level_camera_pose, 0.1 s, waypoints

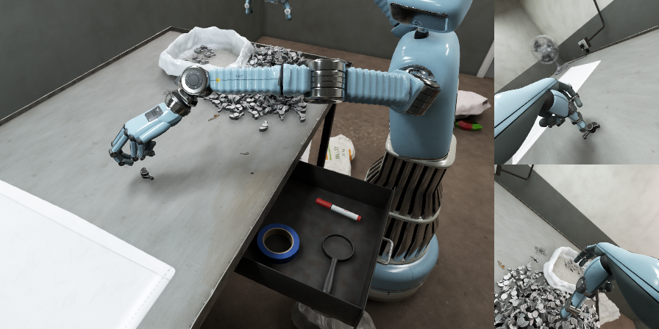R 65 355 1092, 0 100 0, -89 0 45, 108, tips 16 23 126, 26 155 127, 7 155 127, -10 63 72, -21 61 63. L -278 561 656, -8 100 5, 87 4 49, 40, tips 16 -61 127, 26 -117 127, 6 -118 127, -9 -63 72, -20 -61 62. Camera 776, 0 67 74, 100 1 0
R516589523500600500411500545108t500500500i500500500m500500500r500500500l500500500 L431640414492600505587504549040t500500500i500500500m500500500r500500500l500500500

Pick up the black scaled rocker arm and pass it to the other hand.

Ri499500500r500500501l501500500 L430641414491599505586505550040l501500499
